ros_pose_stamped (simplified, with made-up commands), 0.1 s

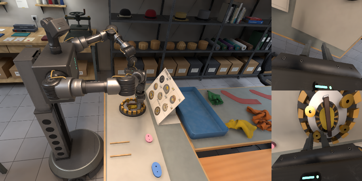R 581 -127 75, 0 0 -100, 4 100 0, 24. L 569 180 126, 0 0 -100, -99 -17 0, 35. Base. Camera 328 -964 904, 20 77 -61, 98 -20 7
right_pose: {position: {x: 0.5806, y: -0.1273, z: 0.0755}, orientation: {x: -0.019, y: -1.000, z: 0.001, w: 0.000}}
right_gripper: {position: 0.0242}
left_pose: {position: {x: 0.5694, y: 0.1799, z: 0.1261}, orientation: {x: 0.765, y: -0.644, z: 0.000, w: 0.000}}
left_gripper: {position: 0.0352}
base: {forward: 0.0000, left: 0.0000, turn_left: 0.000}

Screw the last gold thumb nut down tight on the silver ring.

right_pose: {position: {x: 0.5802, y: -0.1281, z: 0.0754}, orientation: {x: -0.018, y: -1.000, z: 0.001, w: 0.001}}
right_gripper: {position: 0.0165}
left_pose: {position: {x: 0.5692, y: 0.1796, z: 0.1261}, orientation: {x: 0.765, y: -0.644, z: 0.000, w: 0.000}}
base: {forward: 0.0002, left: 0.0000, turn_left: 0.000}
